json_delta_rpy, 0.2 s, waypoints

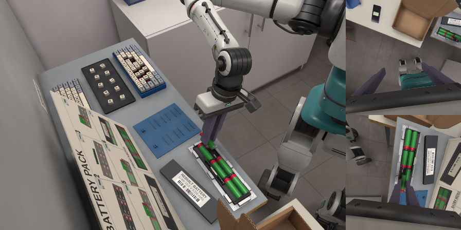R 350 -366 53, 20 -13 -97, 85 -46 24, 15. L 291 92 325, 0 0 -100, 0 -100 0, 128. Base. Camera 766 -168 719, -51 -39 -77, -52 85 -8

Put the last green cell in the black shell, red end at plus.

{"right": {"position": {"x": 6.2, "y": 15.8, "z": -4.0}, "rotation": {"roll": 0.1, "pitch": -1.2, "yaw": -0.1}, "grip": 0.08}, "left": {"position": {"x": 0.3, "y": -0.1, "z": 0.2}, "rotation": {"roll": -0.1, "pitch": 0.0, "yaw": 0.0}}, "base": {"forward": -0.1, "left": 0.5, "turn_left": 0.0}}
